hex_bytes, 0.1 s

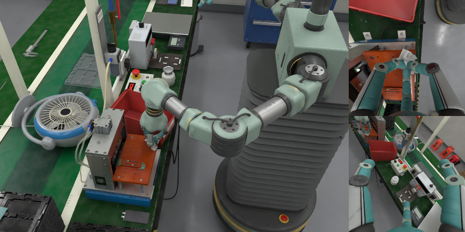R 113 654 1399, -74 48 -47, -49 9 87, 142, tips 0 -82 147, 71 41 147, -71 41 147. L -71 923 799, -8 100 -1, 95 7 31, 1, tips 0 7 143, 8 -4 143, -8 -5 143. Camera 1061, 1 71 71, 100 -1 0

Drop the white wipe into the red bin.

8017FD80180080080000080080080080080080080080080080F7D7803800800800F28800800800800800800800800800
